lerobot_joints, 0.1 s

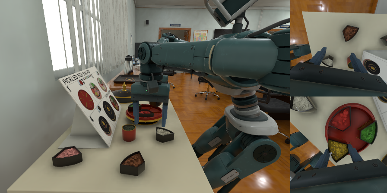R joints 107 8 -108 102 -75 72 10, 369 35 121, -1 0 -100, 98 -20 -1, 57. L joints 110 83 -108 125 -86 91 -48, 342 350 142, -1 0 -100, 100 1 -1, 76. Torso joints 337. Base. Camera 267 783 359, 20 -94 -29, -98 -21 1
{"right_j1.pos": 107.0, "right_j2.pos": 7.6, "right_j3.pos": -107.9, "right_j4.pos": 101.7, "right_j5.pos": -75.2, "right_j6.pos": 72.1, "right_j7.pos": 10.4, "right_grip.pos": 52, "left_j1.pos": 110.3, "left_j2.pos": 82.8, "left_j3.pos": -107.9, "left_j4.pos": 125.0, "left_j5.pos": -86.4, "left_j6.pos": 90.8, "left_j7.pos": -47.9, "left_grip.pos": 69, "t1.pos": 337.4, "forward.pos": 0.0, "left.pos": 0.0, "turn_left.pos": 0.0}

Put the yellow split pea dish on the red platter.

{"right_j1.pos": 106.0, "right_j2.pos": 3.4, "right_j3.pos": -108.4, "right_j4.pos": 98.7, "right_j5.pos": -75.5, "right_j6.pos": 70.5, "right_j7.pos": 17.5, "right_grip.pos": 43, "left_j1.pos": 110.2, "left_j2.pos": 82.8, "left_j3.pos": -108.0, "left_j4.pos": 125.0, "left_j5.pos": -86.5, "left_j6.pos": 90.5, "left_j7.pos": -47.9, "left_grip.pos": 69, "t1.pos": 338.7, "forward.pos": -0.2, "left.pos": 0.1, "turn_left.pos": 0.0}
